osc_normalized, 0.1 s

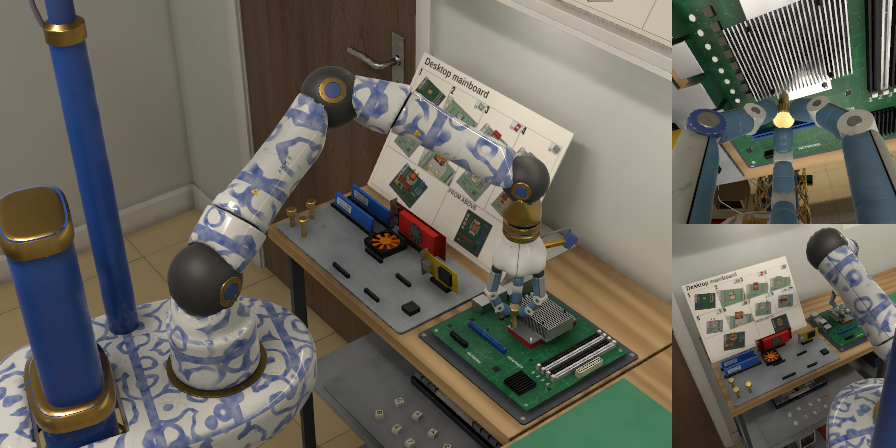R 565 -53 73, 0 0 -100, -55 -83 0, 14, tips 0 -15 146, 13 7 146, -14 7 147. Base. Camera -156 -1246 1212, 27 77 -57, 94 -35 -4

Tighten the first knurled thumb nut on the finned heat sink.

[0.003, 0.003, 0.001, 0.000, 0.000, -0.313, 1.00, 0.000, 0.000, 0.000, 0.000, 0.000, 0.000, 0.000, 0.000, 0.000, 0.000, 0.000, 0.000]
